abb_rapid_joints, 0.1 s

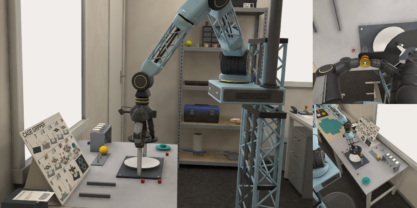R joints -65 51 -38 117 59 33 87, 536 327 155, 2 0 -100, -20 -98 0, 22, tips 0 -24 157, 30 122 159, 0 22 160, -30 119 161. Torso joints 651. Base. Camera 516 1873 574, -3 -99 -15, -100 2 3
MoveAbsJ [-65.2,50.6,-37.8,116.6,58.6,33.0,87.0], vmax, fine, tool0;
g_MoveTo 22.3;
Set_thumb [0.0,-23.8,157.3];
Set_index [30.3,121.9,159.5];
Set_middle [0.0,21.8,160.0];
Set_ring [-30.3,119.5,161.5];
Set_torso [651.0];
Set_base [0.0,0.0,0.0];

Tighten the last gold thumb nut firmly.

MoveAbsJ [-65.8,51.3,-39.1,116.1,59.7,34.5,93.3], vmax, fine, tool0;
g_MoveTo 6.4;
Set_thumb [0.0,-9.1,149.1];
Set_index [30.3,126.3,155.1];
Set_middle [0.0,-4.3,144.8];
Set_ring [-30.3,118.9,161.9];
